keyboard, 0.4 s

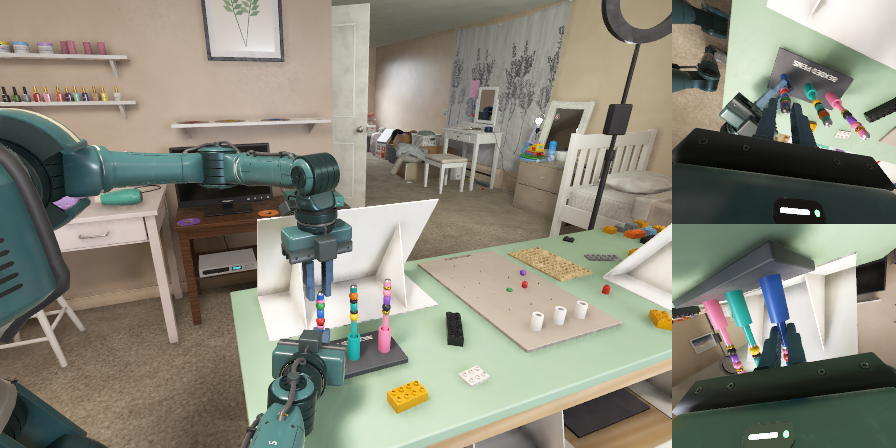R -30 423 552, 14 21 97, -99 -1 14, 10. L -33 330 554, 0 100 0, 89 0 45, 20. Base. Camera 504, 0 35 94, 100 1 0

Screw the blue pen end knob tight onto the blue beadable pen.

R> x10 L> s1 q47
